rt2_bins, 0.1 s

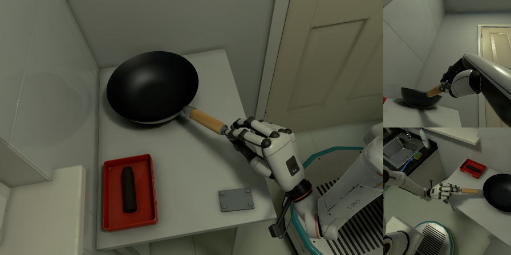R 563 -189 932, 44 -86 -26, -12 -34 93, 1, tips 22 57 177, 34 78 179, 9 80 178, -14 57 94, -30 55 85. Base. Camera 753 179 1611, -12 -53 -84, -94 33 -8

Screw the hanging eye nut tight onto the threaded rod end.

0 128 128 128 143 100 119 254 129 138 123 127 123 126 128 123 125 128 128 127 128 128 127 128 128 128
